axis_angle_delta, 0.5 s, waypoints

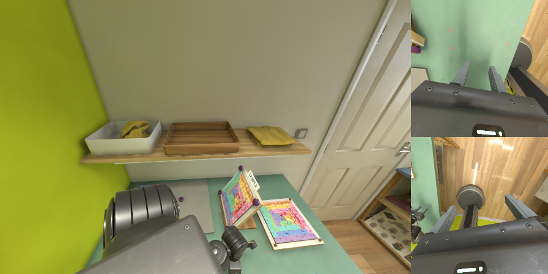R 460 -278 454, 0 0 -100, 0 -100 0, 110. L 328 261 68, 6 1 -100, -51 -86 -3, 44. Base. Head 61 28. Camera 95 79 848, 43 77 -47, 87 -49 0

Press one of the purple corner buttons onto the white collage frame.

right position: 0.0 0.0 0.0; rotation: -0.31 -0.95 0.03 0.1
left position: 0.0 0.0 0.0
base: 0.6 0.1 14.5
head: -0.1 0.1
